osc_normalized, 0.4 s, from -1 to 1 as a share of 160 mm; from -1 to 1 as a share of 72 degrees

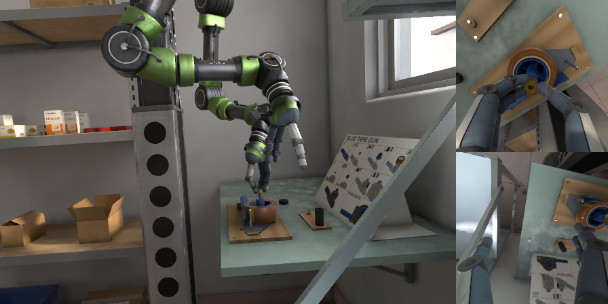R 216 -269 242, 0 0 -100, -26 96 0, 126, tips 0 -75 146, 12 74 147, -12 74 147. L 181 -32 125, 1 2 -100, -70 -71 -2, 13, tips 0 16 145, 12 -14 146, -12 -15 147. Base. Camera 53 -958 338, 4 99 -10, 100 -4 -6

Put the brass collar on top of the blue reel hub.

[0.000, 0.000, 0.000, 0.000, 0.000, 0.000, -1.00, 0.000, 0.000, 0.000, 0.000, 0.000, 0.000, 0.000, 0.000, 0.000, -0.001, -0.002, -0.018, 0.000, 0.000, 0.000, 1.00, 0.000, 0.000, 0.000, 0.000, 0.000, 0.000, 0.000, 0.000, 0.000, 0.000, 0.000, 0.000]
